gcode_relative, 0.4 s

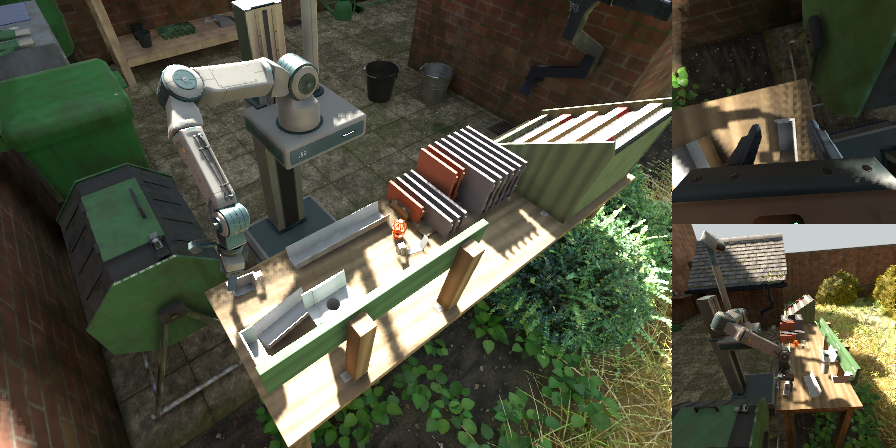R 389 -473 92, -4 -25 -97, -99 17 0, 60. Base. Camera 1015 -572 965, -52 40 -75, 60 80 1

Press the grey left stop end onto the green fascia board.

G91 G1 X-0.9 Y-4.0 Z-40.4
